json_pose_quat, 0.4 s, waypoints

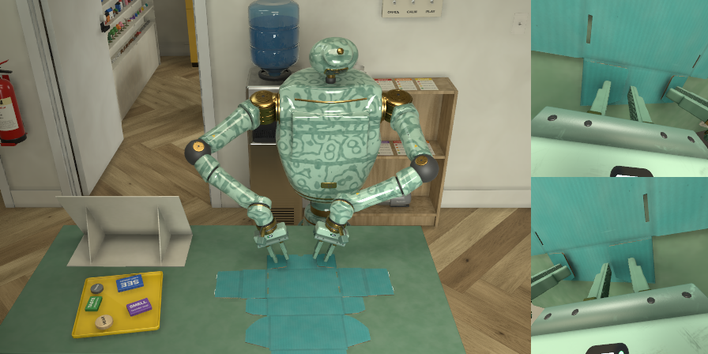R 414 -178 806, 5 33 -94, 4 -94 -33, 31. L 408 -39 807, 8 -34 -94, 4 -94 35, 30. Base. Camera 1961 -135 2002, -87 -5 -49, -4 100 -3
{"right": {"position": [0.414, -0.178, 0.806], "rotation": [0.169, -0.985, -0.016, -0.029], "gripper": 0.031}, "left": {"position": [0.408, -0.039, 0.807], "rotation": [0.176, 0.983, 0.027, 0.035], "gripper": 0.030}, "base": [0.000, 0.000, 0.000]}

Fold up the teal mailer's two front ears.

{"right": {"position": [0.419, -0.182, 0.827], "rotation": [0.146, -0.989, -0.016, -0.027]}, "left": {"position": [0.413, -0.030, 0.827], "rotation": [0.150, 0.988, 0.027, 0.034]}}
